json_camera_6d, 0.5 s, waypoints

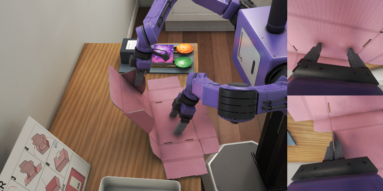R -23 -56 1294, -17 77 61, 18 63 -75, 7. L 127 108 1279, -31 72 62, 12 67 -73, 84. Base. Camera 980, -7 -73 -68
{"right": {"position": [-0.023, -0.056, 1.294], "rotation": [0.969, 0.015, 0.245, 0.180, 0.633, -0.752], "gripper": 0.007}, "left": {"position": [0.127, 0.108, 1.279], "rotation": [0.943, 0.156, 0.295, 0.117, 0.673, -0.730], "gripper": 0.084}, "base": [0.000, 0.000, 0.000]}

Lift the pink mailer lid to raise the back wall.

{"right": {"position": [-0.025, -0.054, 1.294], "rotation": [0.969, 0.016, 0.246, 0.180, 0.633, -0.753], "gripper": 0.041}, "left": {"position": [0.126, 0.113, 1.283], "rotation": [0.944, 0.147, 0.295, 0.125, 0.669, -0.733], "gripper": 0.049}, "base": [0.000, 0.000, 0.000]}
